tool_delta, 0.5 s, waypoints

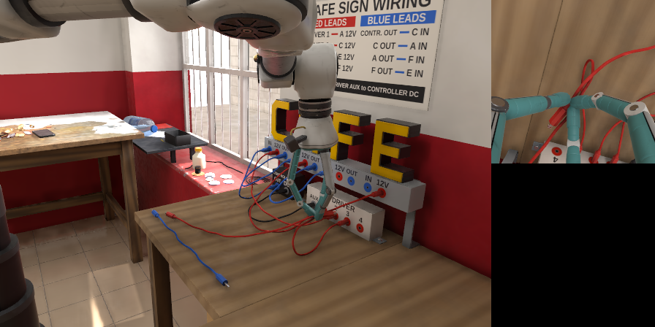R 142 328 703, 7 100 4, -35 -1 94, 0, tips 0 -10 199, 1 2 199, -6 4 197. Base. Camera 433, 0 30 95, 100 0 0

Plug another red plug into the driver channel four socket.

R427533565500497463511t500516494i480488489m516491492 B500500500
